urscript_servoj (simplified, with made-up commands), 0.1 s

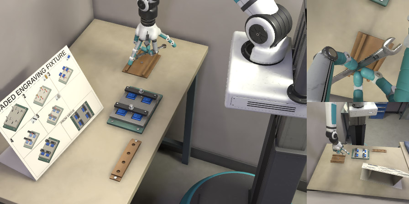R joints 31 48 103 0 29 14, 504 -268 111, 0 0 -100, 70 -72 0, 11, tips 0 -15 133, 112 -36 130, 8 11 133, -7 11 133, -110 -36 130. Torso joints 874. Base. Camera 201 1293 1364, 12 -70 -70, -98 -18 1
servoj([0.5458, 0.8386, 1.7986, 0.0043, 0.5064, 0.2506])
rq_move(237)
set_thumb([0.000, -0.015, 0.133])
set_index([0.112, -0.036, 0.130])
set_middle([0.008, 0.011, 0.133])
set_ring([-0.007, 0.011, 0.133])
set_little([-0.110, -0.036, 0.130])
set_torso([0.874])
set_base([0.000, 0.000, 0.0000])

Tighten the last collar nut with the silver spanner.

servoj([0.5383, 0.8384, 1.8020, 0.0037, 0.5039, 0.2238])
rq_move(255)
set_thumb([0.000, -0.010, 0.128])
set_middle([0.006, 0.007, 0.130])
set_ring([-0.005, 0.008, 0.130])
set_little([-0.112, -0.037, 0.129])
